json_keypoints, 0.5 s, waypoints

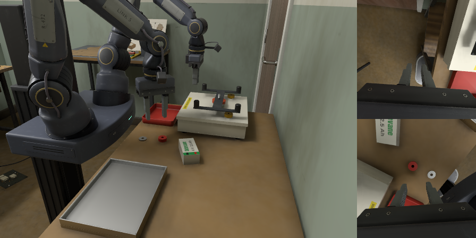R 344 -104 929, 0 0 -100, -82 -57 0, 44. L 411 258 941, 0 0 -100, 0 -100 0, 22. Base. Camera 572 -795 1254, -20 88 -43, 97 22 1
{"right": {"points": [344.4, -104.2, 1049.4, 370.3, -86.1, 929.3, 318.0, -122.5, 929.4]}, "left": {"points": [411.3, 257.9, 1061.2, 411.3, 237.5, 941.1, 411.4, 279.0, 941.2]}, "base": [0.0, 0.0, 0.000]}

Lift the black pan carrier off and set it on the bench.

{"right": {"points": [436.6, -28.4, 1109.2, 466.8, -19.1, 989.1, 406.0, -38.1, 989.3]}, "left": {"points": [411.5, 258.2, 1061.0, 411.4, 237.6, 940.9, 411.5, 279.1, 941.0]}, "base": [0.1, 0.1, 0.000]}
